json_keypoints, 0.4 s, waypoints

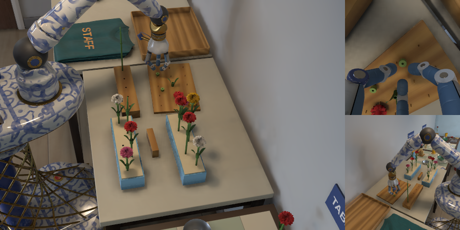R 563 2 67, 0 0 -100, 100 -9 0, 21, tips 0 -19 147, 16 9 147, -16 9 147. Base. Camera -184 -1195 1225, 40 57 -72, 84 -54 4
{"arm": {"points": [563.0, 2.1, 186.8, 542.0, 3.6, 66.9, 583.3, -0.1, 66.8], "thumb": [0.0, -18.6, 146.7], "index": [16.1, 9.3, 146.5], "middle": [-16.4, 9.5, 146.6]}, "base": [0.0, 0.0, 0.000]}

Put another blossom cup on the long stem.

{"arm": {"points": [562.1, 1.9, 152.7, 541.5, 3.3, 32.8, 582.0, -0.3, 32.7], "thumb": [0.0, -17.7, 146.7], "index": [16.3, 9.3, 147.1], "middle": [-16.4, 9.1, 147.2]}, "base": [0.1, 0.0, 0.000]}
